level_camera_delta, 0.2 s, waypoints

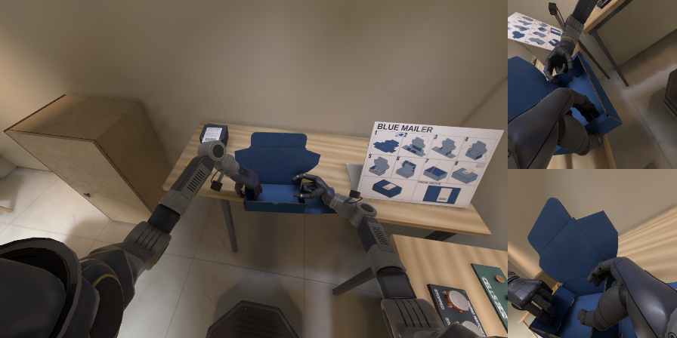R 163 594 430, -98 18 7, 5 -10 99, 50, tips 16 13 124, 24 78 125, 7 78 125, -10 40 67, -22 39 59. L -25 616 406, -4 100 0, -100 -4 5, 26, tips 14 -26 125, 24 -67 125, 7 -67 125, -11 -43 79, -21 -39 60. Base. Camera 665, 0 75 66, 100 0 0

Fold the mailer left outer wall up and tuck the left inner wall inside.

R499509499499500501488t500509499i499497499m499496499r500500497l501500497 L499501501500500500499t500500500i500500500m500500500r501502491l500500500 B500500500
